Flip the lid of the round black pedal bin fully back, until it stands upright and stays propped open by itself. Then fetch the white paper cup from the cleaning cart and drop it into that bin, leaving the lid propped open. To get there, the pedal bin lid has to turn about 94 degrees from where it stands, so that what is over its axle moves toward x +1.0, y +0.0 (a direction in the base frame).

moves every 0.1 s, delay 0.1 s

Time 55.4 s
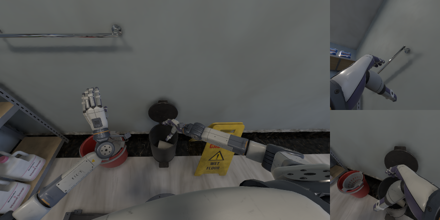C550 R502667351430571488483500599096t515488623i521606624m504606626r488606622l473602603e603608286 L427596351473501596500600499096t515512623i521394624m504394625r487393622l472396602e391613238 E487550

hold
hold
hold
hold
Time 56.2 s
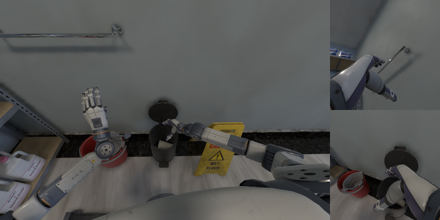C550 R502667351430571488483500599096t515488623i521606624m504606626r488606622l473603603e603608286 L427596351473501596500600499096t515512623i521394624m504394625r487393622l472396602e391613238 E487550

hold
hold
hold
hold
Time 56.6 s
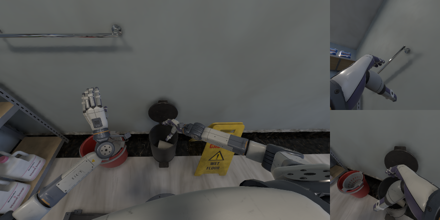C550 R502667351430571488483500599096t515488623i521606624m504606626r488606622l473603603e603608286 L427596351473501596500600499096t515512623i521394624m504394625r487393622l472396602e391613238 E487550

done
